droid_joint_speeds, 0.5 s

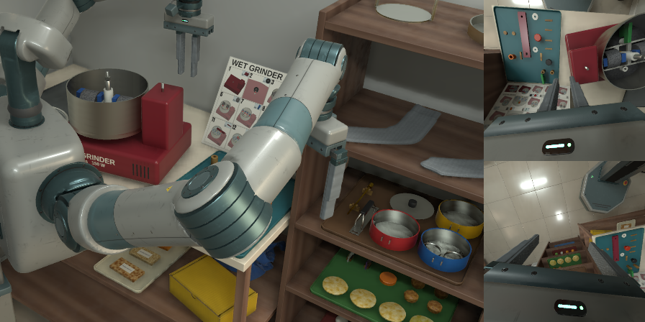R joints -2 121 29 108 -51 102 -149, 401 -451 386, 0 0 -100, 0 100 0, 128. L joints 123 39 -99 93 -63 101 -92, 582 228 327, -1 -1 -100, -55 84 0, 28. Torso joints 625. Base. Camera -260 -1080 1012, 54 66 -53, 80 -60 7

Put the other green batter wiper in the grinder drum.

[0.00, 0.00, 0.00, 0.00, 0.00, 0.00, 0.00, 0.00, -0.33, -0.21, -0.08, -0.17, -0.22, -0.28, -0.07, 0.78, -0.001, 0.000, 0.000, 0.000]
